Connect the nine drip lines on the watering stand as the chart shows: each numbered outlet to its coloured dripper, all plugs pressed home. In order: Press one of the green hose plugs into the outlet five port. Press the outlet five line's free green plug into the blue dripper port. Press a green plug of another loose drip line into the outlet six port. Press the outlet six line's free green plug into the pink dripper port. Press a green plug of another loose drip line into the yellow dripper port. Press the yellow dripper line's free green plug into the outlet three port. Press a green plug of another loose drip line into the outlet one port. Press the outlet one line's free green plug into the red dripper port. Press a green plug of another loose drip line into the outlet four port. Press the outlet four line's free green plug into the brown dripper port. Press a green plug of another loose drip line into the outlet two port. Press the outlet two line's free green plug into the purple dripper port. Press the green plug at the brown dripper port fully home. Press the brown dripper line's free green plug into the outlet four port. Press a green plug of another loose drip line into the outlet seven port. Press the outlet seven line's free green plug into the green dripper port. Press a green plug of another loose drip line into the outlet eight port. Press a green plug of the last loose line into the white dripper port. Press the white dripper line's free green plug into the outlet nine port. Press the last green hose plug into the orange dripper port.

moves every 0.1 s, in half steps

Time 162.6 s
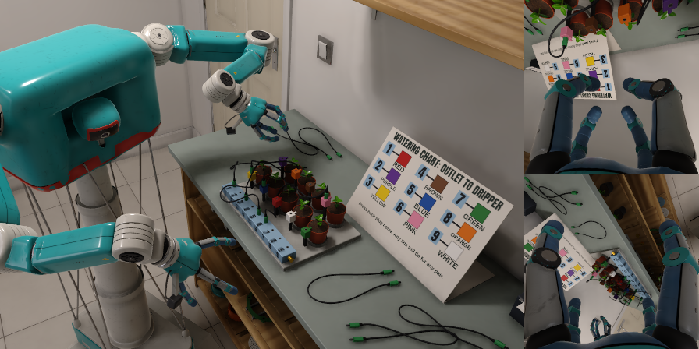C537 R478689424554577534436511576127t500427623i572500623m500572623r428500623e380667418 L515679551577564505448557564040t500527623i527500623m500473623r473500623e500645614

B495500512
R497498497 L501498498
hold
R499498502
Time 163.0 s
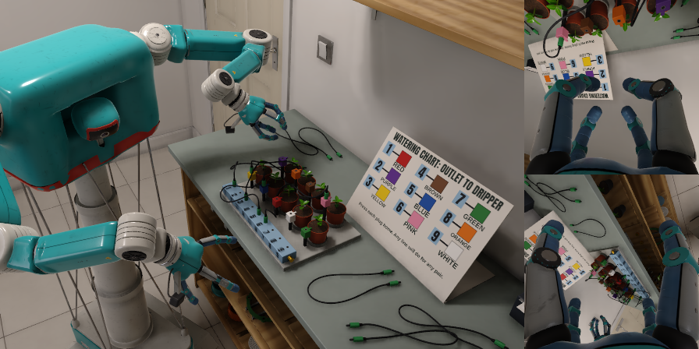C537 R478690425554577535435511576127t500427623i572500623m500572623r428500623e380667419 L515679552576564506447557564040t500527623i527500623m500473623r473500623e498645617

hold
hold
R497496500
hold
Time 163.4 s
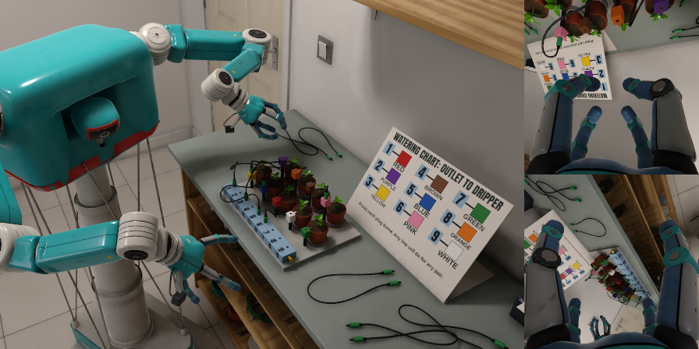C537 R478690425554577535435511575127t500427623i572500623m500572623r428500623e380667419 L514679552576564506447557563040t500527623i527500623m500473623r473500623e498645617

hold
R499476507t500507500i493500500m500493500r507500500 B500500500
R502456517t500512500i488500500m500488500r512500500
R510446542500496500500t500511500i489500500m500489500r511500500
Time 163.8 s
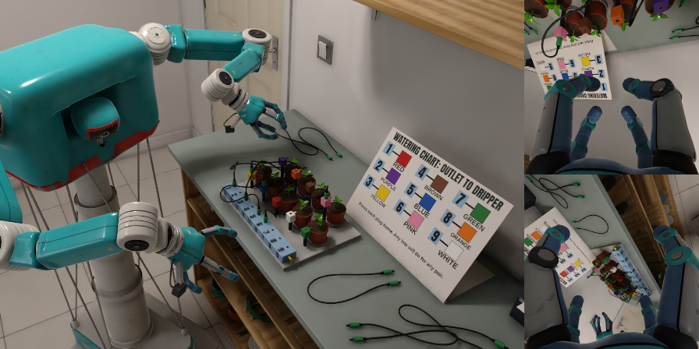C537 R479684427554577535435511575114t500436624i564500624m500564624r436500624e381666419 L514679552576564506447557563040t500527623i527500623m500473623r473500623e498645617

R516454568500490500500t500509499i491500499m500491499r509500499
R522474586500484500500t500501501i494500501m500494501r506500501
R521500590500478500500t500515501i474500500m500474500r526500500
R519524578500478500500t500499500i499500500m500499500r501500500
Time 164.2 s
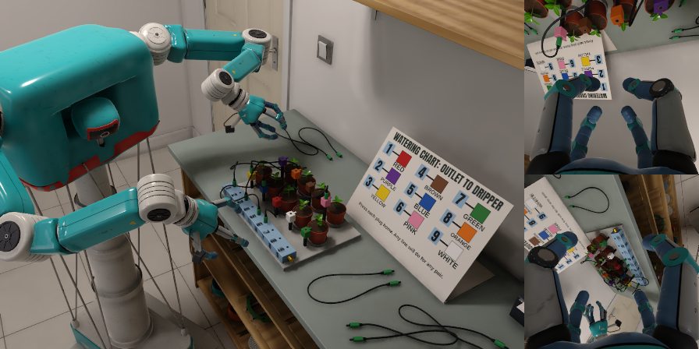C537 R483681445549577542426511566088t500447625i548500625m500548625r452500625e388664422 L514679552576564506447557563040t500527623i527500623m500473623r473500623e497645617

R514540558500484500500t500499499
R506542534t500495499
R503536515500498500500
R499522504
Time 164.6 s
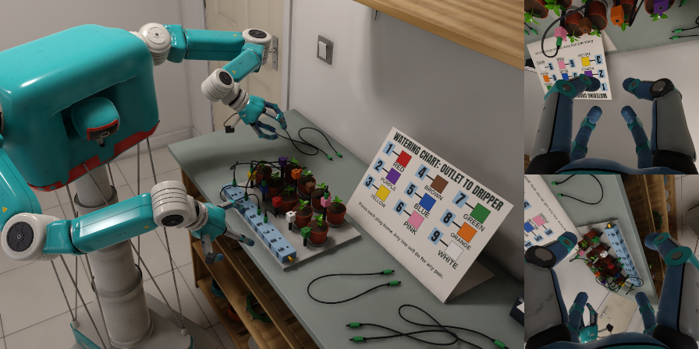C537 R485690452546577544422511562100t500443624i556500624m500556624r444500624e390668427 L514679552576564506447557563040t500527623i527500623m500473623r473500623e497645617

R499506502
hold
hold
L506488518t500504500i504500500m500496500r496500500
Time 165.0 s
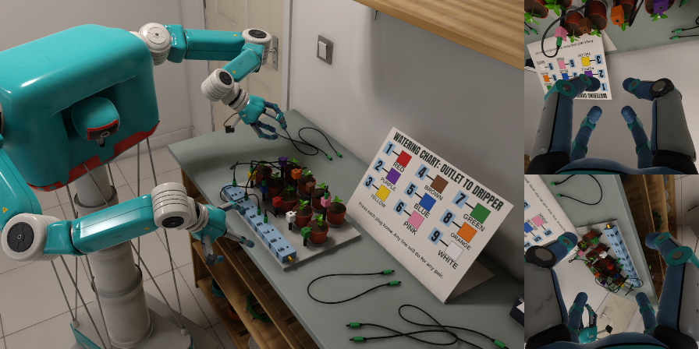C537 R485690452546577544422511562101t500443624i557500623m500557623r443500623e390668427 L515679553576564506447557563040t500527623i527500623m500473623r473500623e497645617

L515482536497498500500t500506500i506500500m500494500r494500500
R497496500 L521500553483488504500
L524524562467474509500
L522534555452460515500
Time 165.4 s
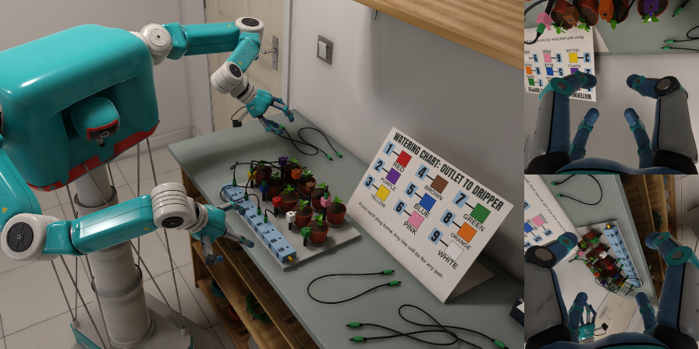C537 R485690452546577544422511562101t500443624i557500623m500557623r443500623e390668427 L519681564573569505437563546052t500532623i532500624m500468623r468500623e492640630

L521534546441450518500
L520534542439446520500e461476556
L518536544441442521500e464466550
L518538544442440522500e466472542
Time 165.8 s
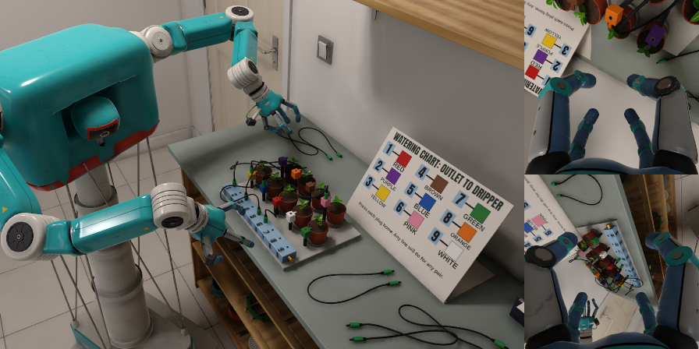C537 R485690451546577544422511562101t500443624i557500623m500557623r443500623e390668427 L523690573560580499421560487052t500533623i533500624m500467623r467500623e484635643

L520542545447438524500
L520544548450436526500
L520546545453434526500
L520548545454432527500
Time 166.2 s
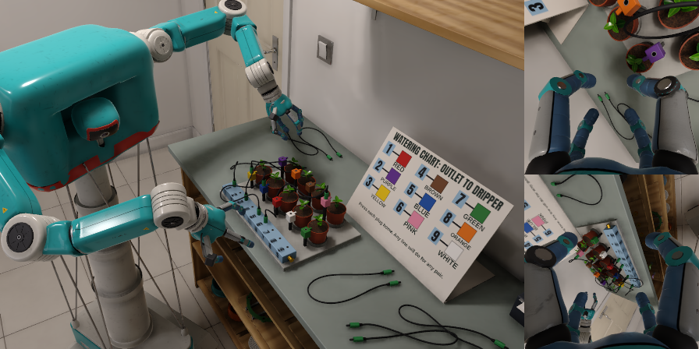C537 R485690451546577544422511562101t500443624i557500623m500557623r443500623e390668427 L528700582546589494432530433052t500533623i533500624m500467623r467500623e478632649

L520550545459432528500
L518550544463430529500
L518552541465430530500
L517556540469428531500
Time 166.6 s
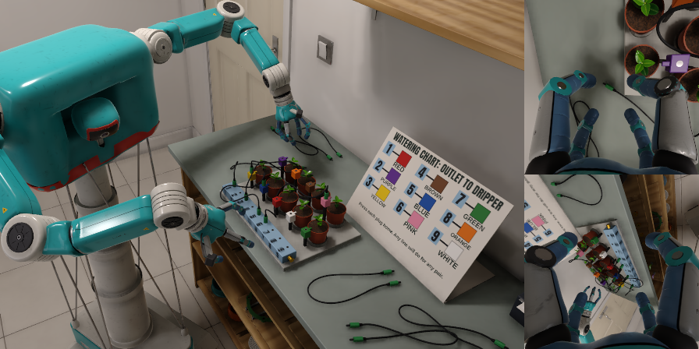C537 R485690451546577544422511562101t500443624i557500623m500557623r443500623e390668427 L532712591530595488474496404052t500533623i533500624m500467623r467500623e475634652

L516556537473428532500e504534495
R500498503 L514554533475428534500e502542494
L516554531479426535500e502552491
L511558530482426537500e508556484
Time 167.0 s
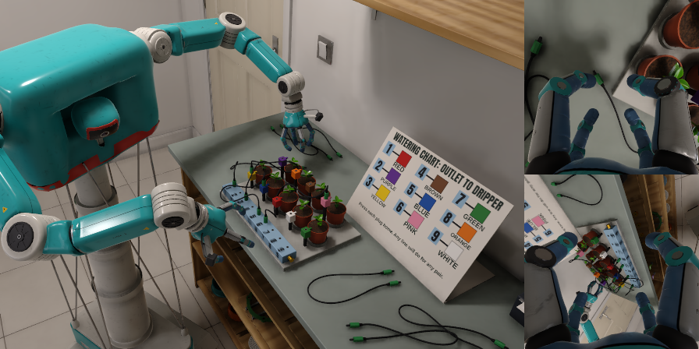C537 R485690452546577544422511562101t500443624i557500623m500557623r443500623e390668427 L535725598513598483531480407052t500533623i533500624m500467623r467500623e476643651

L511558525486428535500e511556478
L507554519490438531500
L504552514495450525500
L502552510499472514500
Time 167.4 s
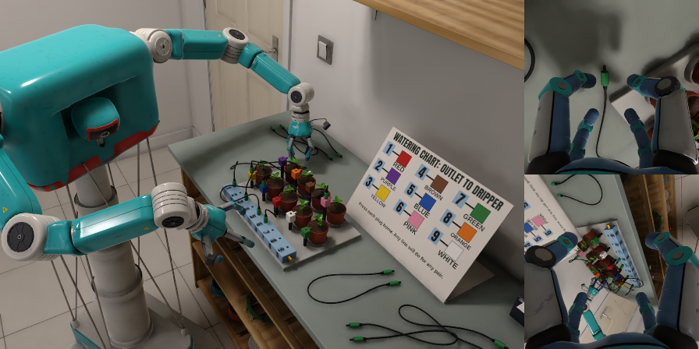C537 R485690452546577544422511562101t500443624i557500623m500557623r443500623e390668427 L536737602500598480570485430052t500533623i533500624m500467623r467500623e478655646

L501546506
L500526503
hold
L499498502
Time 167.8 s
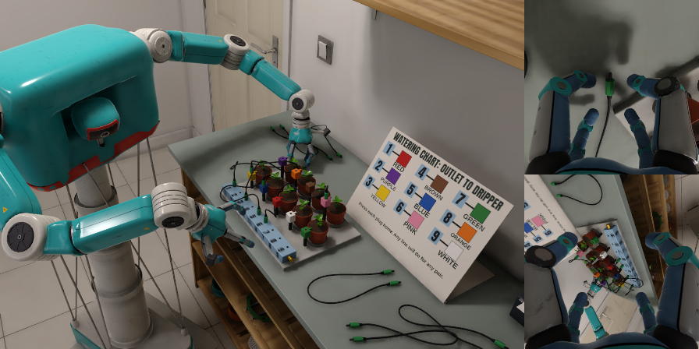C537 R485690452546577544422511562101t500443624i557500623m500557623r443500623e390668427 L536742602500598480571486431052t500533623i533500624m500467623r467500623e478659643

hold
Lt500496500i495500500m500504500r505500500
L503500500500504500500t500488500i488500500m500512500r512500500
L504504501500506500500t500490500i490500500m500510500r510500500
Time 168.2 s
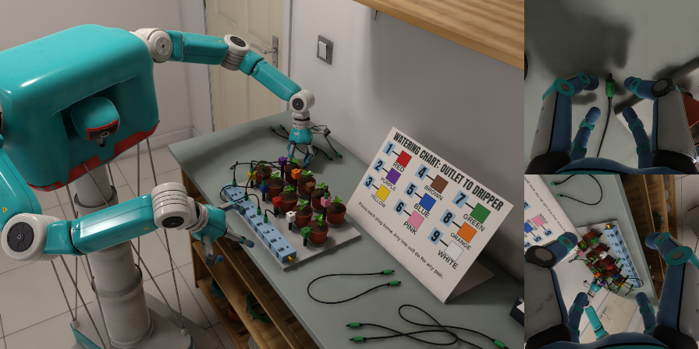C537 R485690452546577544422511562101t500443624i557500623m500557623r443500623e390668427 L537743602500598480570486430039t500526623i527500624m500473624r473500624e478660643

L504508498498508499500t500494498i490500497m500510497r510500497
L506508499498510499500t500497500i496500500m500503500r504500500
L506506499500508500500t500494498i491500497m500508497r508500497
L500508500t500487495i482500492m500518492r518500492
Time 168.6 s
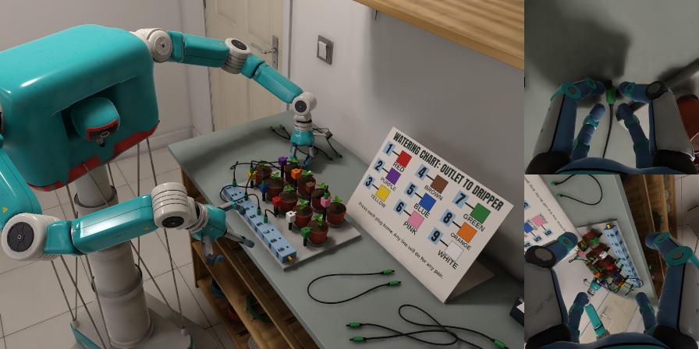C537 R485690452546577544422511562101t500443624i557500623m500557623r443500623e390668427 L538745602498598479566485426024t500519622i518500622m500481622r482500622e479662641

L497510500t500499500i497500500m500502500r502500500
L499510502t500504503i506500503m500495503r495500503
L499508502t500507504r490500505
L497498500i508500503r490500505
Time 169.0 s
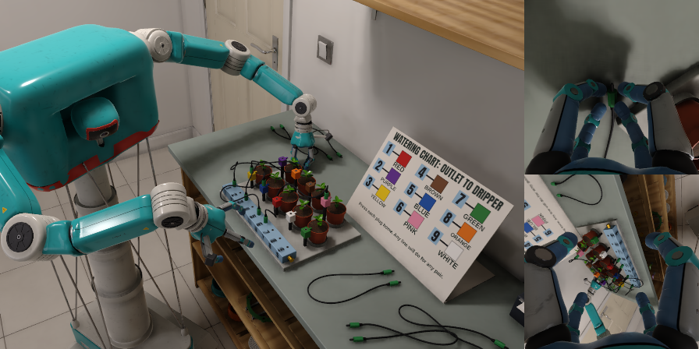C537 R485690452546577544422511562101t500443624i557500623m500557623r443500623e390668427 L538746602498598479566485426026t500520623i519500623m500481623r484500622e479663640

Lt500501500i503500501r490500505
Li501500500r497500501
L499496502
Lr502500499
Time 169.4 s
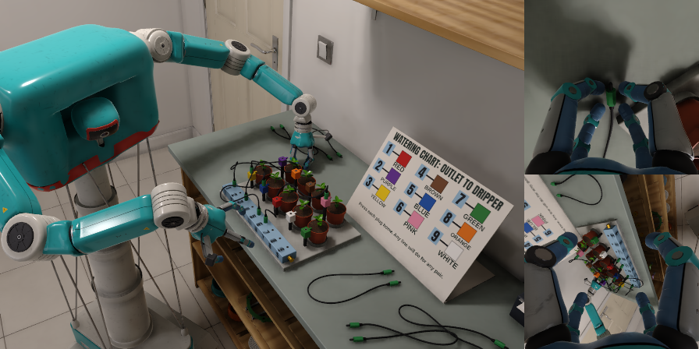C537 R485690452546577544422511562101t500443624i557500623m500557623r443500623e390668427 L538746602498598479566486426027t500520623i520500623m500480623r479500624e479663640

hold
Lt500499499i498500499m500502499r503500498
L503496503t500495498i493500497m500507497r508500497
Lt500495500i495500500m500505500r505500500
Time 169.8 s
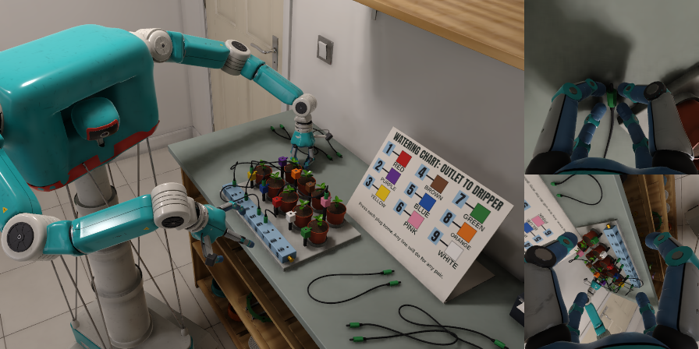C537 R485690452546577544422511562101t500443624i557500623m500557623r443500623e390668427 L538746602498598480566486426021t500518622i517500622m500483622r483500622e479663640

L502498501t500497501
L500500500t500498501i498500501m500502501r502500501
Lt500496501i496500501m500504501r504500501
Lt500495500i496500500m500504500r504500500
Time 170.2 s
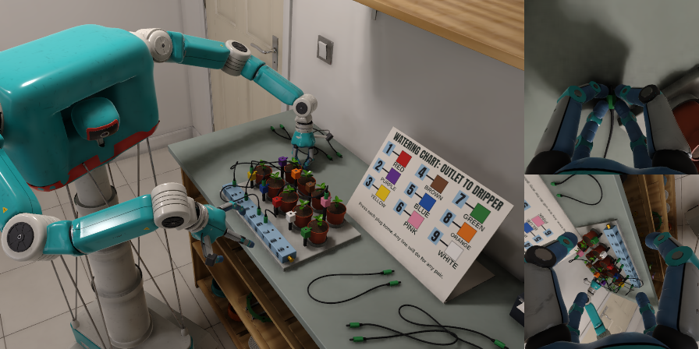C537 R485690452546577544422511562101t500443624i557500623m500557623r443500623e390668427 L538746602498598479566486426014t500514623i514500623m500486623r486500623e479663640

L499496502498500499500t500495500i495500500m500505500
Lt500494500i494500500m500500499r500500499
Lt500499499i498500499m500503498r503500498
Lt500496497i493500496m500508496r509500496
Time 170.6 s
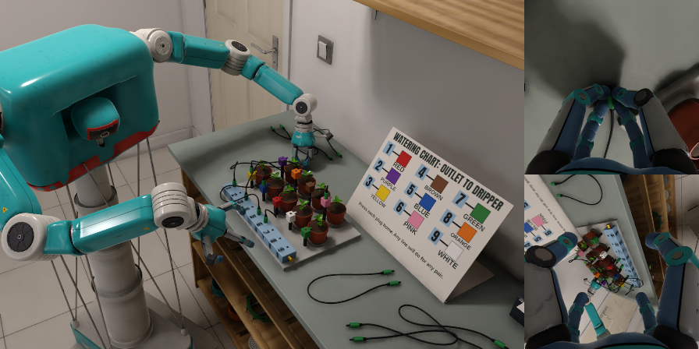C537 R485690452546577544422511562101t500443624i557500623m500557623r443500623e390668427 L539746602499598479566485426011t500510624i511500624m500486623r486500623e479663640

L495500503t500498497i495500496r508500497
L490500510502502501500m500507497r507500497
L483500520500498503500
L479500532502492501500t500498500m500507497r508500497
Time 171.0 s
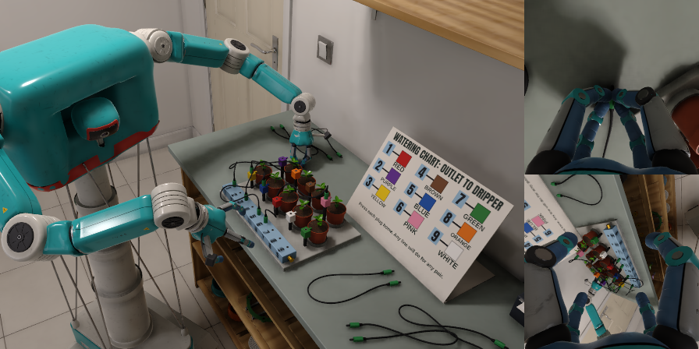C537 R485690452546577544422511562101t500443624i557500623m500557623r443500623e390668427 L536746605498598479566485427008t500509621i508500621m500487623r486500624e478662642

L477500538500484500500i497500499m500508497r509500496
L474500538500480500500
L475498536500478500500t500498499
L478498533500478500500m500508496
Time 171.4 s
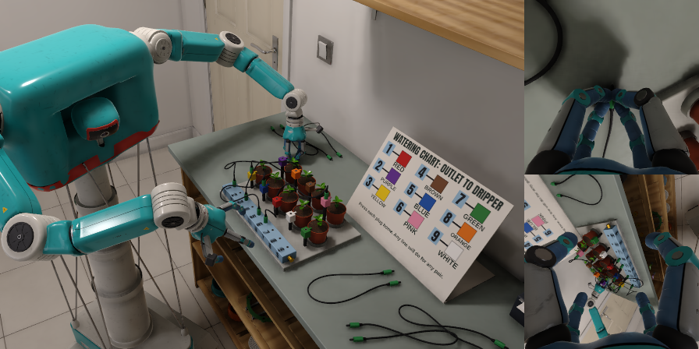C537 R485690452546577544422511562101t500443624i557500623m500557623r443500623e390668427 L531746612502598479576485437007t500508622i508500621m500487624r486500624e473659648

L483498527500480500500
L485500521500486500500
L490500515500492500500
hold
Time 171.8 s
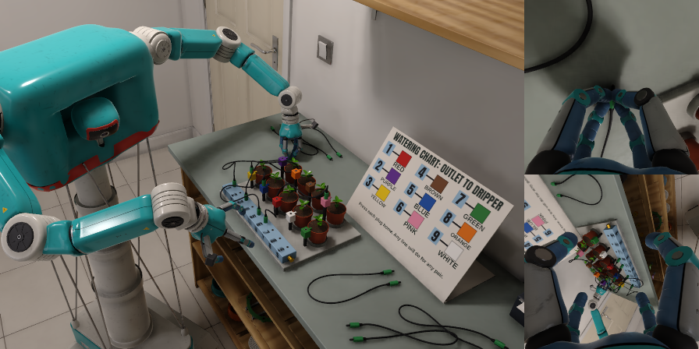C537 R485690452546577544422511562101t500443624i557500623m500557623r443500623e390668427 L529746616504598479582485444007t500508622i508500621m500488624r486500624e471656652

hold
hold
L498502506502498501500t500500499i498500499m500507497r508500496
L496500507t500502500i502500500m500503498r505500497
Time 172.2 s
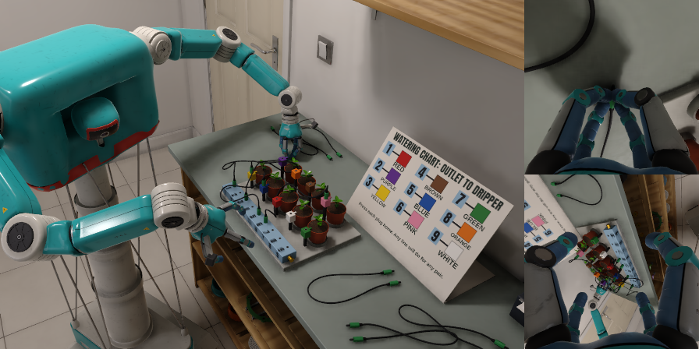C537 R485690452546577544422511562101t500443624i557500623m500557623r443500623e390668427 L529746616503598479582486445007t500508621i507500621m500488624r486500624e470656652

L498494506t500511501i511500501m500494499r495500499
L499488504t500513502i514500502m500491500r493500500
L500488500m500490500r491500500e492508504
Lm500494500r494500500e479532503
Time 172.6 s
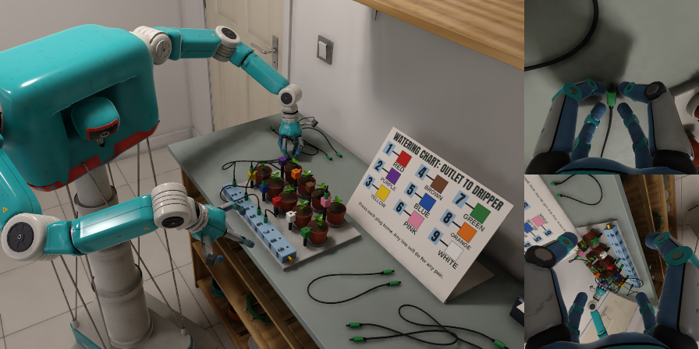C537 R485690452546577544422511562101t500443624i557500623m500557623r443500623e390668427 L529744616503598480582486445028t500521623i520500623m500480623r479500623e470656653

Lm500497500r498500500e473548501
Le471552497
Le471554494
L499496502e473556488
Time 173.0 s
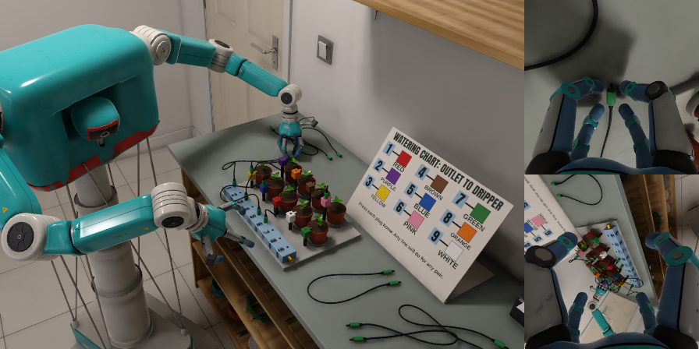C537 R485690452546577544422511562101t500443624i557500623m500557623r443500623e390668427 L529744616503598480582486445030t500522623i522500623m500478623r478500623e464666652

Le474556484
Le477556478
L499500502e478556474
Le480554468
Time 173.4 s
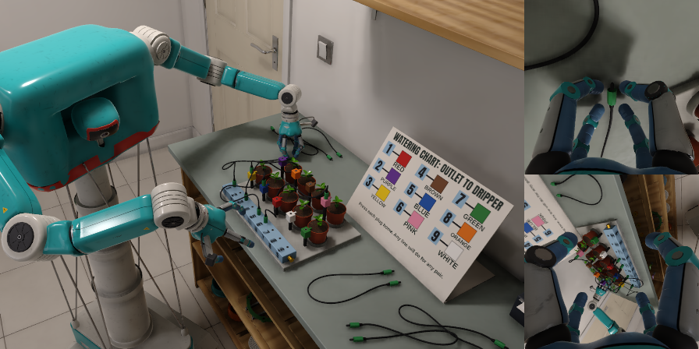C537 R485690452546577544422511562101t500443624i557500623m500557623r443500623e390668427 L529744617503598480582486445030t500522623i522500623m500478623r478500623e459678648

Le482552462
Le485550459
Le487548456
Le490546453
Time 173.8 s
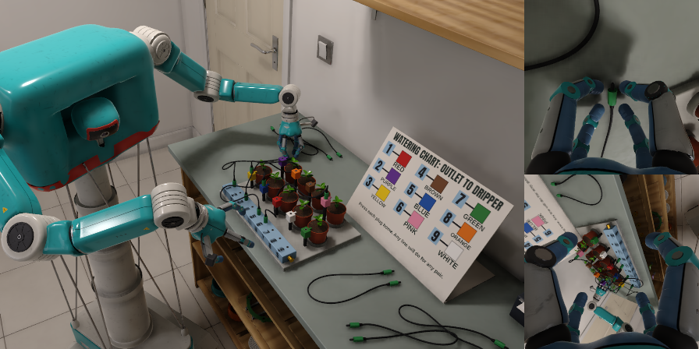C537 R485690452546577544422511562101t500443624i557500623m500557623r443500623e390668427 L529744617503598480582486445030t500522623i522500623m500478623r478500623e456689639

Le494542448
Le496538445
Le497532443
Le502528442
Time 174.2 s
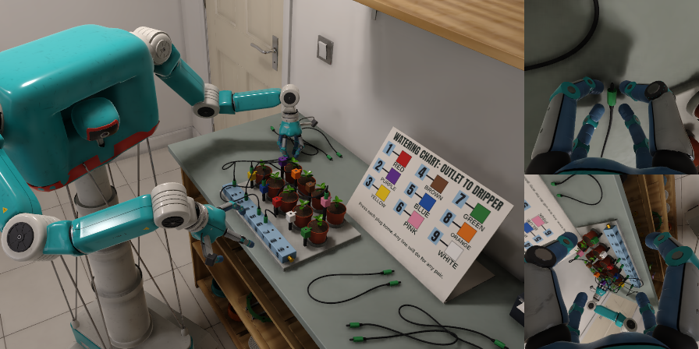C537 R485690452546577544422511562101t500443624i557500623m500557623r443500623e390668427 L529744617503598479582486445030t500522623i522500623m500478623r478500623e455697628

Le503524440
Le506520440
Le508516440
L497498500501500498500t500503500i503500500m500497500r497500500e509514442
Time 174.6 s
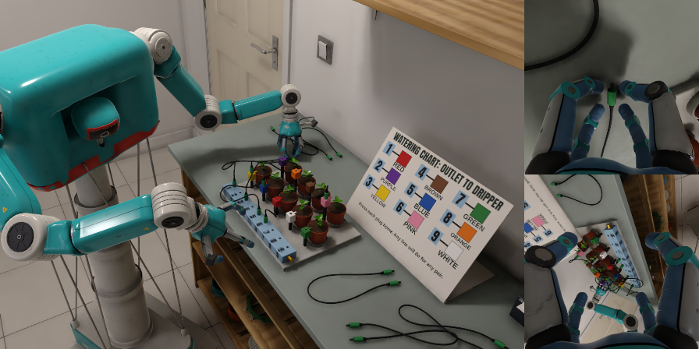C537 R485690452546577544422511562101t500443624i557500623m500557623r443500623e390668427 L529744617503598479583486445030t500522623i522500623m500478623r478500623e456702615

L497490500504500493500t500505500i505500500m500495500r495500500e495514459
L496482499507498485500
L494480501516496469500
L491484498521496453500
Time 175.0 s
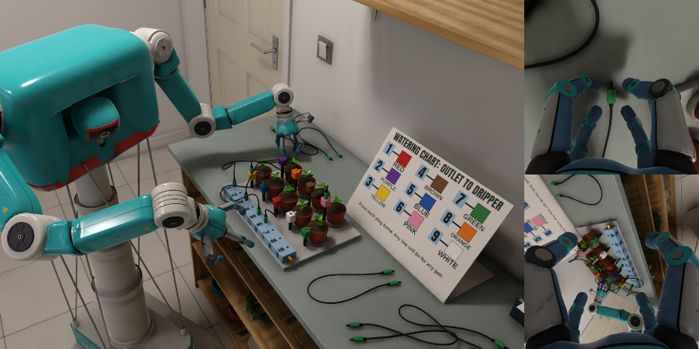C537 R485690452546577544422511562101t500443624i557500623m500557623r443500623e390668427 L529741617521597488580476445039t500526623i526500623m500474623r474500623e451706609

L487488497525494445500
L487490497525492445500
L488494495524494449500
L490498497521494455500
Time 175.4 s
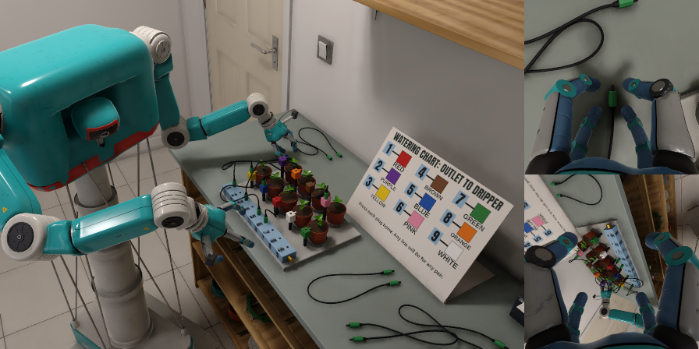C537 R485690452546577544422511562101t500443624i557500623m500557623r443500623e390668427 L527740616556583505569457442040t500526623i527500623m500473623r474500623e430712602

L491498498518496466500
L491500498513496475500
L496498499507498485500
hold
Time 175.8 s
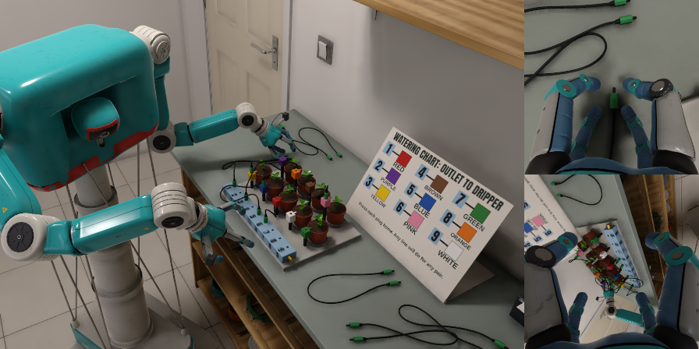C537 R485690452546577544422511562101t500443624i557500623m500557623r443500623e390668427 L526739616568572513563451440040t500526623i527500623m500473623r474500623e419713597

hold
hold
hold
L498500499t500494500i494500500m500505500r505500500
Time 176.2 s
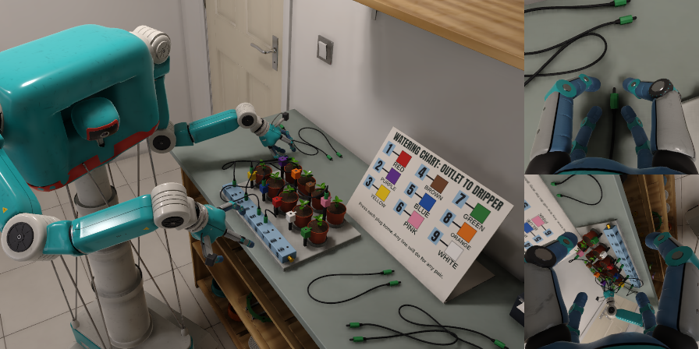C537 R485690452546577544422511562101t500443624i557500623m500557623r443500623e390668427 L526740616568572513563451440040t500526623i526500623m500473623r474500623e419713597

L497504497500502500500e492500506
L494506495t500494500i494500500r505500500e489500507
L494506495498502499500t500498500i498500500
L495508496t500496498i493500497m500506498r506500497
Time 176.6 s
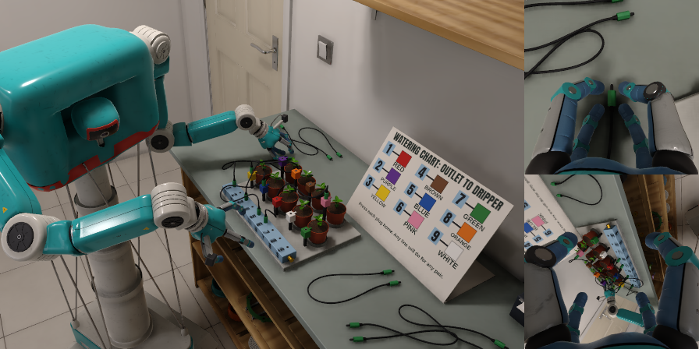C537 R485690452546577544422511562101t500443624i557500623m500557623r443500623e390668427 L526741615569572511562450439029t500520623i521500624m500478623r479500623e418713598

L497510497t500499500i498500500m500501500r502500500
L498508499t500497499i496500499m500502499r503500499
L499508502t500496498i495500498m500504498r505500498
L499510502t500501501i501500501m500500501r500500501
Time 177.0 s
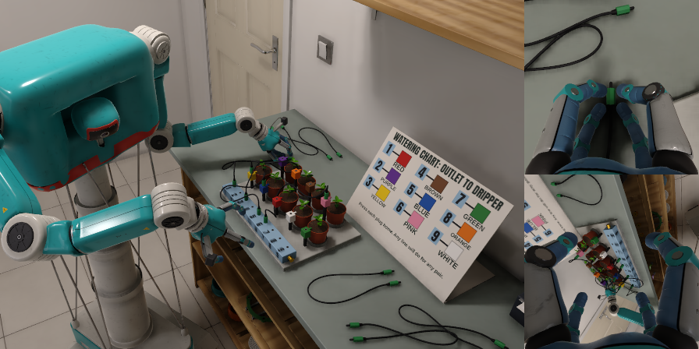C537 R485690452546577544422511562101t500443624i557500623m500557623r443500623e390668427 L525744614568572511562450439021t500516622i515500622m500482621r483500621e417713597

L499510502t500502501i503500501
L499508502
L499508502
L499510502
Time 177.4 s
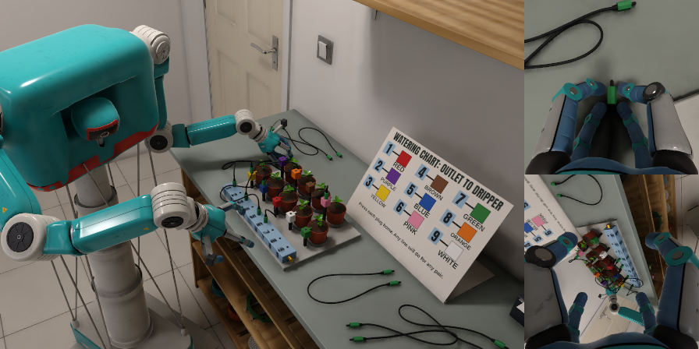C537 R485690452546577544422511562101t500443624i557500623m500557623r443500623e390668427 L525745614569572511562450439023t500519623i519500623m500482622r482500623e417713597

L500498500r499500500
L500496500
hold
Lm500498501
hold
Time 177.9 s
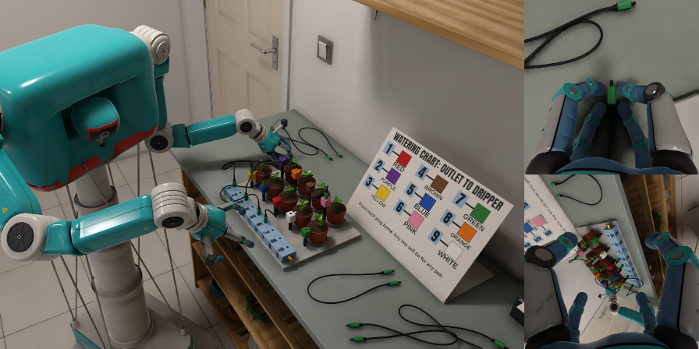C537 R485690452546577544422511562101t500443624i557500623m500557623r443500623e390668427 L525745614568572511562450439024t500519623i519500623m500482623r481500623e417713597

Lm500498501
hold
L499502502503500500500
L499504502t500499500i499500500m500499500r501500500
L497506500t500494497i491500496m500508496r509500496
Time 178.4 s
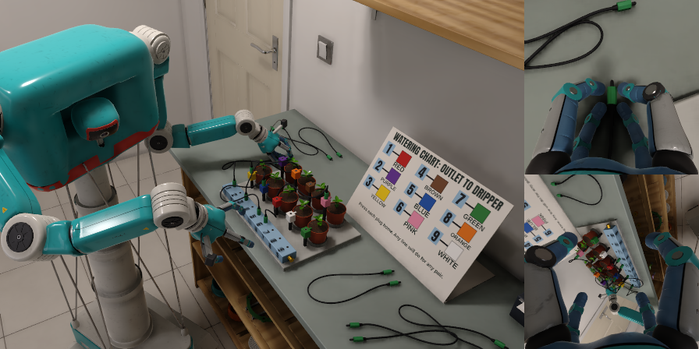C537 R485690452546577544422511562101t500443624i557500623m500557623r443500623e390668427 L525745614569572512562451439023t500518623i519500623m500482623r482500623e417713597

L499508502t500488494i482500491m500517491r517500491
L499508502t500483490i475500484m500524485r524500485
Lt500487493i482500489m500518489r518500489
L498502499t500491495i486500491m500519488r520500487
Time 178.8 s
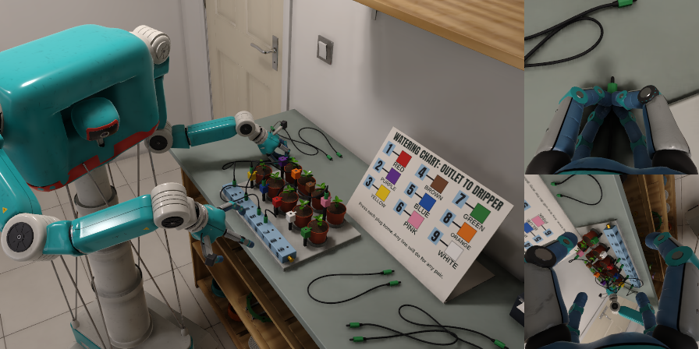C537 R485690452546577544422511562101t500443624i557500623m500557623r443500623e390668427 L525747615569572512562451439003t500506617i506500616m500490619r489500619e417713596

L500502500t500491495i484500490m500521486r522500485
Lt500491494i483500489m500522485r523500484
Lt500490494
L500500500m500522484
L500496500r523500484
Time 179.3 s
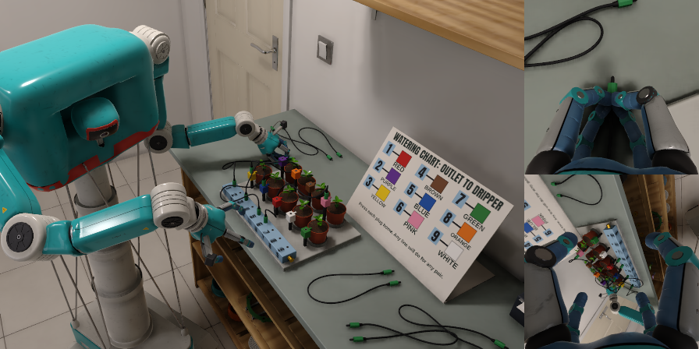C537 R485690452546577544422511562101t500443624i557500623m500557623r443500623e390668427 L525747615569572512562451439002t500506618i506500617m500491620r490500620e417713596

L500488500i482500488m500523484r524500484
L500476500
L499464502t500490493r524500483
L499464502t500489493i482500487m500524482
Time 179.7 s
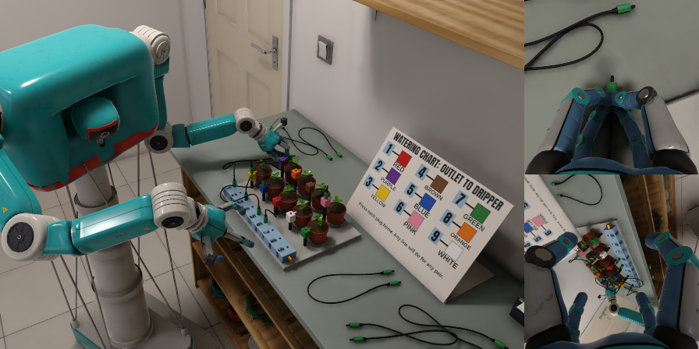C537 R485690452546577544422511562101t500443624i557500623m500557623r443500623e390668427 L525743614568572512562451439001t500506618i505500617m500491620r490500620e417713596

L500478500r524500482
Li482500487
Li481500487
L499496502
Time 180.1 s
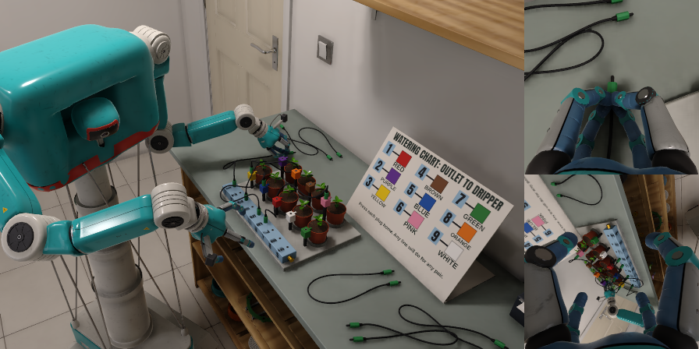C537 R485690452546577544422511562101t500443624i557500623m500557623r443500623e390668427 L525740614568572512562451439001t500506618i505500617m500491620r491500620e418713596

R499496502
R499486502e498486499 L499486502t500488492r525500482e499488507
R499468502e500468497 L500470500e499472507
R500452500e500454497 L500454500e500460503
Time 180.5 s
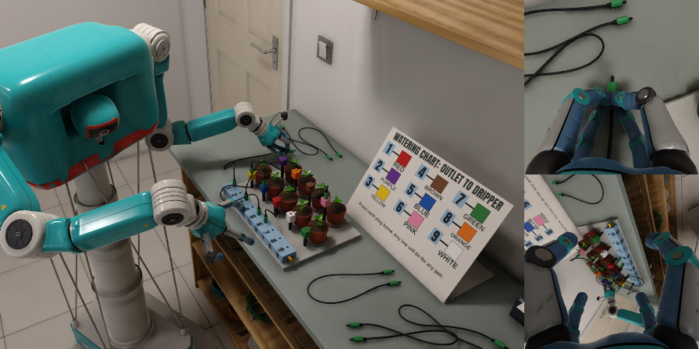C537 R485687452546577544422511562101t500443624i557500623m500557623r443500623e390665427 L525737614569572512562451439001t500506618i505500618m500491621r491500621e418710597

R497448500e500452497 L499448502e501458498
R498446499e500452497 L499446502m500525481e501458498
R499454502e500456497 L499454502e500458500
R499468502e497462500 L499468502e497458500
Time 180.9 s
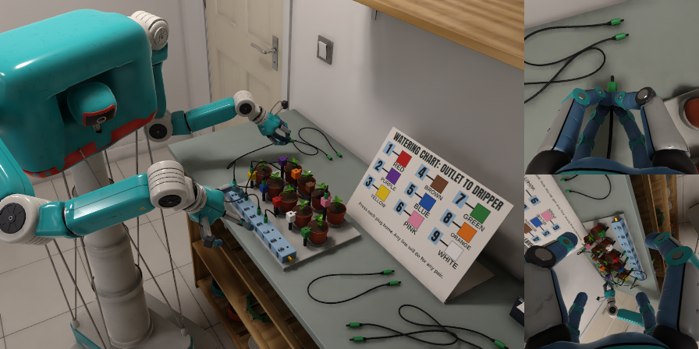C537 R485677452546577544422511562101t500443624i557500623m500557623r443500623e390655426 L525726614569572512562451439001t500506619i505500618m500491621r491500621e418701597

R499486502e497480500 Le497474500
hold
hold
Lr525500481
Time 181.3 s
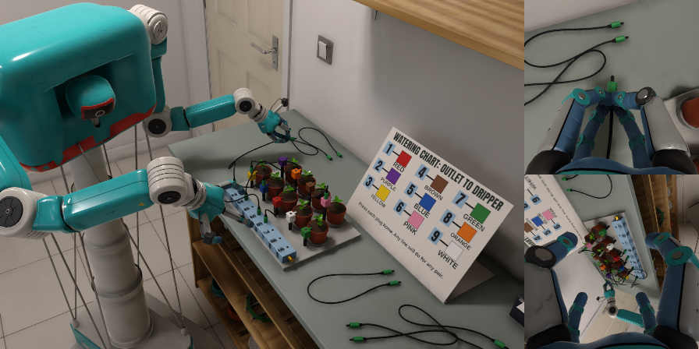C537 R485676452546577544422511562101t500443624i557500623m500557623r443500623e390652426 L525725615568572512562451439001t500506619i505500618m500491621r491500621e418698597

hold
R497500500 L498490499
R499516502 L498466496
R500534500 L498438490504506501500
